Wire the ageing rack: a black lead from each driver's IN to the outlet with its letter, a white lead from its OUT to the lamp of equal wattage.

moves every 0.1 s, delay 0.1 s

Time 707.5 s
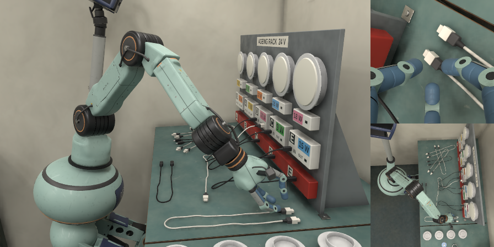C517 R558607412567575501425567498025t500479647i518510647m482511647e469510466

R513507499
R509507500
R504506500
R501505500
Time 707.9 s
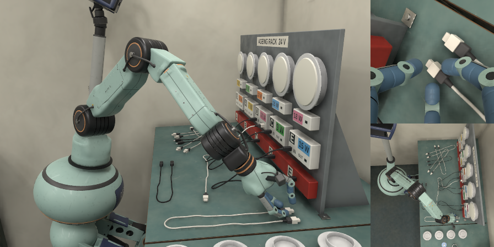C517 R562610412567575502425567498025t500479647i518510647m482511647e471513465

R500504500
hold
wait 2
Rt500503499i497499499m503499499
Rt500508497i491495496m509496496
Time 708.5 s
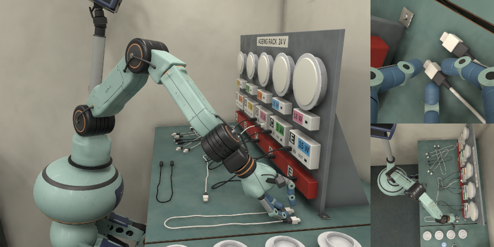C517 R562611412567574501426567498024t500480647i518509647m482509646e472513464

Rt500513494i484492492m515492492
Rt500513494i484491491m516491491
R500501500t500507497i488494494m512494494
R500502500t500506497i484494491m516494491
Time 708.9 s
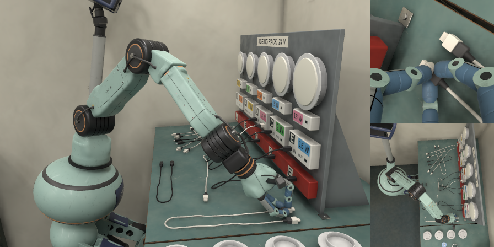C517 R562611412567575501426567498006t500492641i512503644m487503643e472514464

R500502500i483495490m517495491
R500502500
R500502500
R500503500
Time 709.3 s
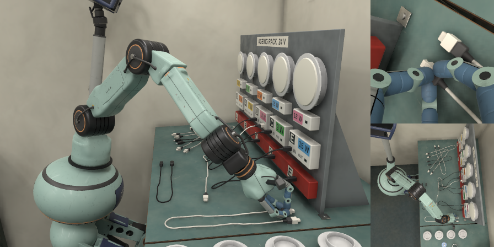C517 R562612412567574501426567498005t500493641i512503643m488503643e472514464

Rt500503499
Ri483496490
hold
Ri482496490
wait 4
Rm518496490
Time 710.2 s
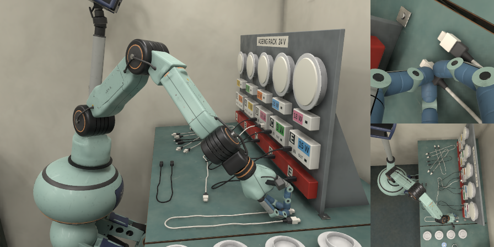C517 R562612412567574501426567498005t500493641i512503644m488503643e472514464

R501501500
R501497500
R500492500
R499488500t500502499i482497490
R498485500
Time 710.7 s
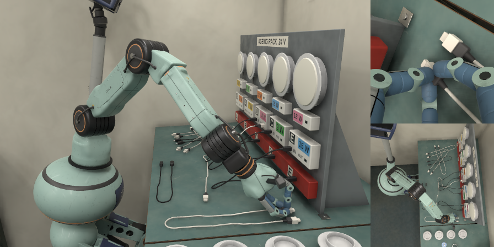C517 R562610412567574501426567498005t500494641i512503643m488503643e472513464

R497484500m518497490
R496483500i481497490
R496484500
R497490500
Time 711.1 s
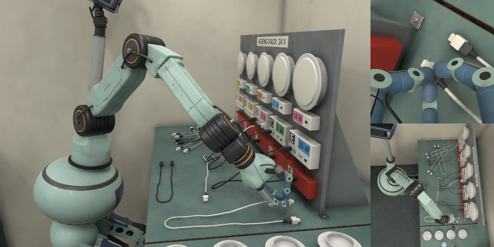C517 R560603412567574501426567498005t500494641i512503644m488503643e469510466

R499496500m519497490
hold
R500500500
hold
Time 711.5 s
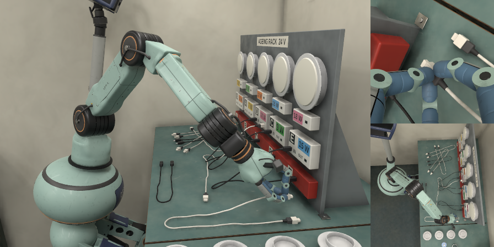C517 R560601412567575501426567498005t500494641i512503644m488504643e468508467

R500495501500500499500
R501486503500500498500
R501475506500500498500i480497489
R502467510500500497500i480498489
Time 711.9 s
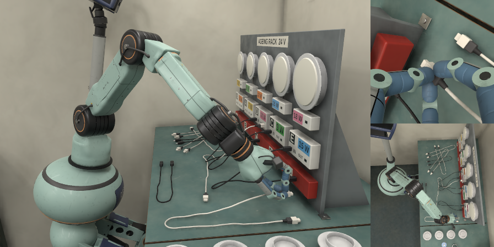C517 R560598413568574501427568498005t500494641i512503644m488504643e467507468

R505465513501500497500
R511468513501499497500t500501499
R515476511501498497500
R517488506500497497500m520497489
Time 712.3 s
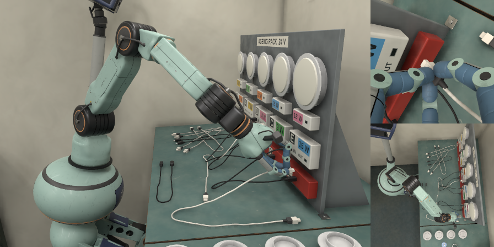C517 R562583418571570502430571498005t500494641i512504644m488504644e464501474

R513496502t500501500
hold
R501499500i480497489
hold
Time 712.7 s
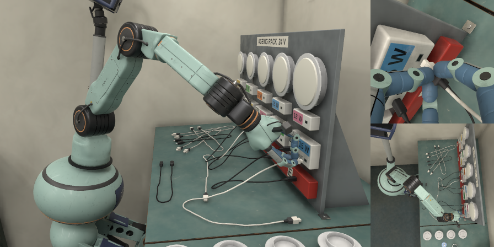C517 R568580420573569504431573496005t500494641i512504644m488504644e465502474

hold
R501500499500499501500
R502500499500498502500
R503500499
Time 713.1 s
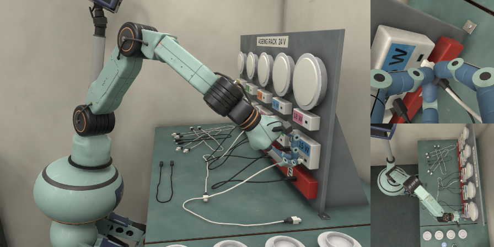C517 R568580420572569505431572496005t500494641i512503644m488504644e465502473

R505500500
R505500501
R504500501
R504500500
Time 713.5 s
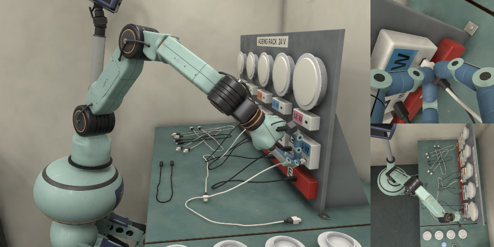C517 R569580420571570505430571495005t500494641i512504644m488504644e466503473

R504500500t501500500
hold
R502501501i479497488
Rm520497488
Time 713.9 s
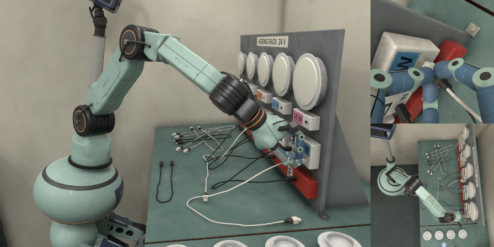C517 R570580420571570505430571495005t500494641i512504644m488504644e467504472

hold
hold
R503501501t500504498i474493483m526493483
R505502501t500506497i472493481m527492482
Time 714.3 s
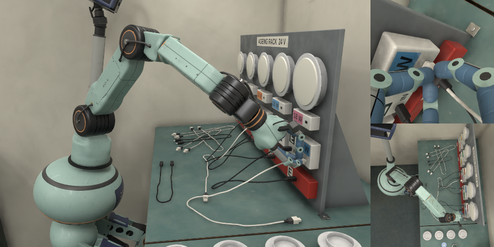C517 R570580420571570505430571495005t500494641i512504644m488505643e467504473

R507502501
R508503501t500505497i472492480m528492481
R508503501
R507503501
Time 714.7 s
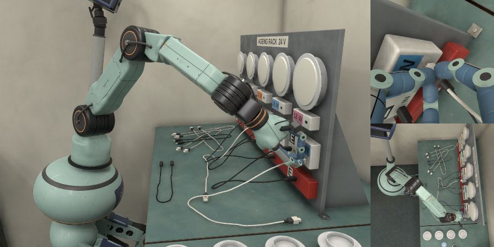C517 R572580420571570505430572495004t500495640i511505644m488505643e468505472

R507503501i473492482m527492482
R507503501t500504498
Rt500503498
hold
hold
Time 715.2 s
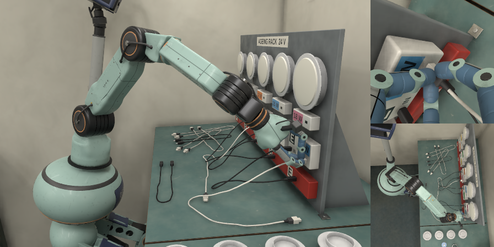C517 R572580420571570505430571495004t500496640i512505643m488505643e468505472

R506503501t500506496i478489485m522489486
R504502501i479490486m521490487
R502502501t500505497i480490487m520490487
R499502500t500504497i480491487m520491488
R499501500m520492488
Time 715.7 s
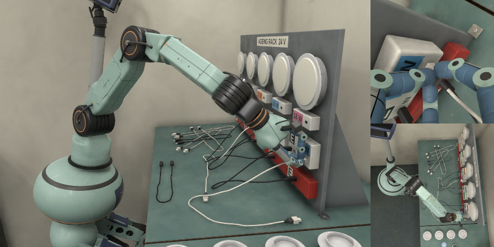C517 R572580420571570505430571495004t500495640i512504643m488504643e468505472

Ri480493488m519493489
Rt500505497i481494488m519494489
Ri481494489
R500501500t500504498i482493490m517494490
Rt500502499i491497496m509497496
Rt500499500i500501500m500500501
R500500500t500498500i502501500m498501500
Rt500496500i503502500m497502500
Rt500491503i506505501m494505501
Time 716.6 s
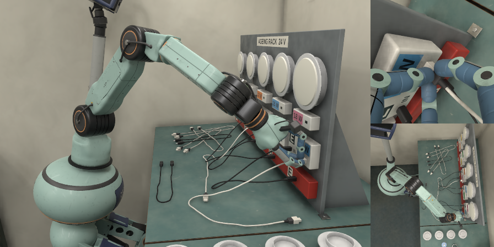C517 R571580420571570505430572495008t500493640i514503644m486504644e467504472

Rt500488505i507508502m493508502
Rt500488505i505507502m495507502
Rt500491503
Rt500490504
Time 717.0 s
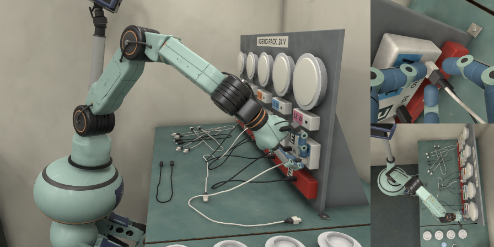C517 R571580420571570505430571495025t500484643i520511646m480511646e467504472

R501500500t500488504i501501501m499501501
R501499500t500487505
R500498500t500486504
Rt500485505
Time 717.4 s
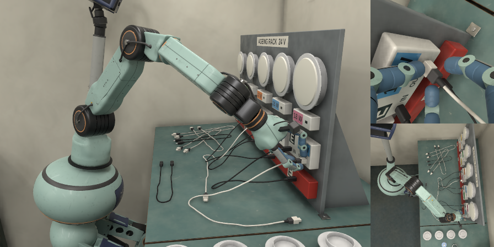C517 R570580420571570505430571495029t500481645i521512647m479512647e467504472

Rt500485504
Rt500485504
Rt500484504
R503498501t500487505i498499500m501499500
R499494501t500497501i496498498m504498498
R491488501499501500500t500506499i488493495m512493495
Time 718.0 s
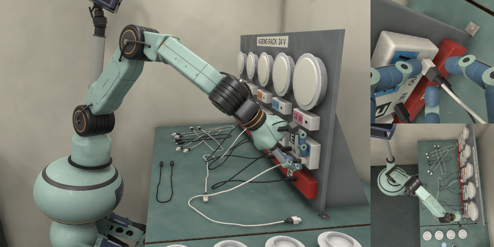C517 R570580420571570505430571495031t500479645i521512647m479512647e467504473

R481482501498502500500t500515494i480489490m520489490
R472478501498502500500t500519491i479488488m521488488
R463475505497500501500t500513494i486492492m514492492
R455477512495497503500t500489505i512508507m488508507
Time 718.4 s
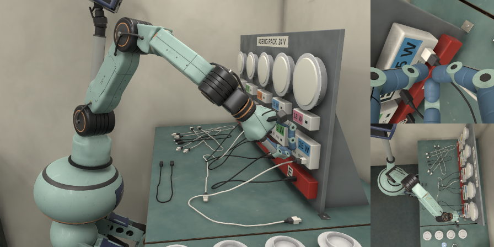C517 R560571420572570502430572495000t500491641i506502640m494502639e457494479

R456486526494492505500i513509507
R465499542495487506500i512508506
R474508553496484507500
R481512559497482506500
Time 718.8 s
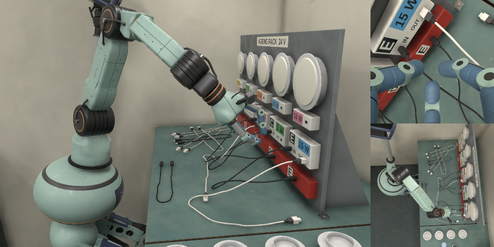C517 R543567433567574505428566479024t500480646i517510646m483510646e446485492

R486512559499482505500
R488511561500481505500
R489510561500481504500
R490509562500481503500
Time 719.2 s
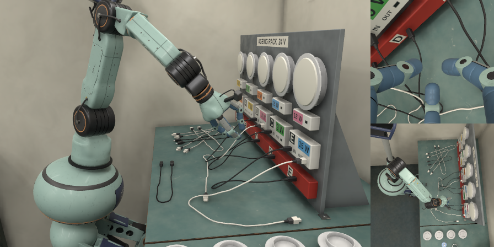C517 R535572459558579520432560458026t500479646i518510646m482511647e440482500

R490508561500481502500
R490507561501481502500
R490506561501480502500
R491505561501480501500
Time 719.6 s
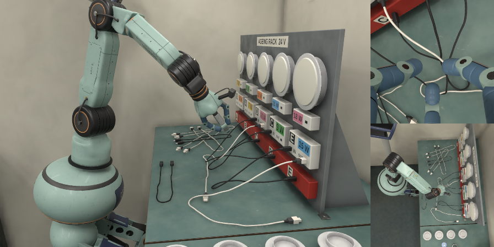C517 R530575483550580533443559442026t500479646i518510646m482511647e436481505

R491506562502479501500
R491506562503479501500
R492506561503479500500
R493507562503478500500
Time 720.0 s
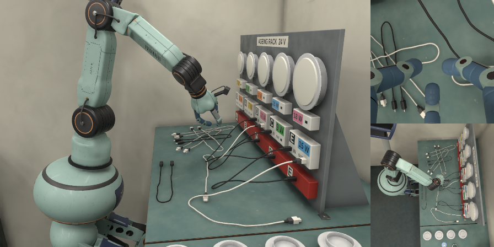C517 R524577510536580547462559429026t500479646i518510646m482511647e433480507

R493508562503478501500
R494509563503478501500
R495511562503478501500
R496513561504478501500
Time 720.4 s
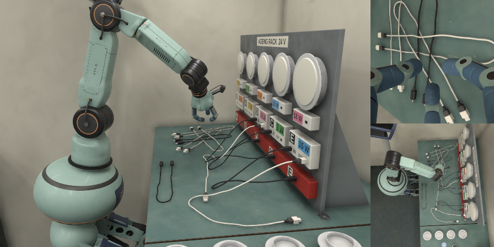C517 R519581541516579560489561422026t500479646i518510646m482511647e439482508

R498516561504480501500
R500520560503481501500
R502523558503482502500
R504525553503485502500
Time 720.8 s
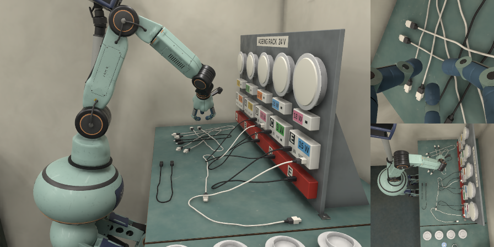C517 R517589567495577564511564424026t500479646i518510646m482511647e454488514

R506526545502489502500
R507525536502492502500
R506521527502494501500
R504516518501497501500
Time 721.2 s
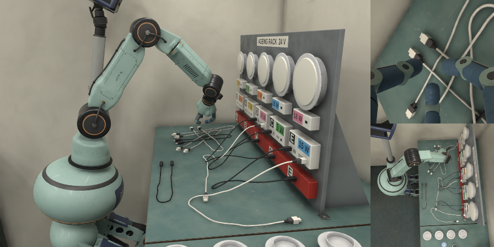C517 R518600585482575564521567428026t500479646i518510646m482511647e467498522

R502509511
R501504504500499500500
hold
R500500500
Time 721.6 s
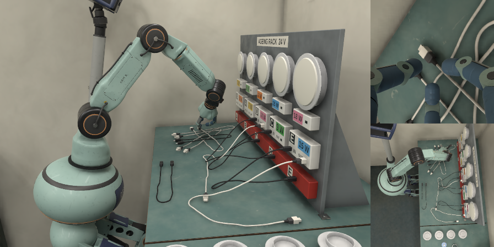C517 R518603589480574564522567429026t500479646i518510646m482511647e470500524

hold
R499501504500501500500
R496505509
R494507513
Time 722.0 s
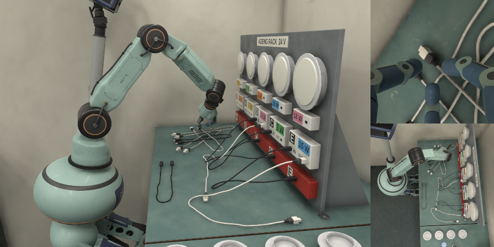C517 R518604591480574564522567429026t500479646i518510646m482511647e470500524

R493508515500501500500
R494508515
R496508514
R497507510
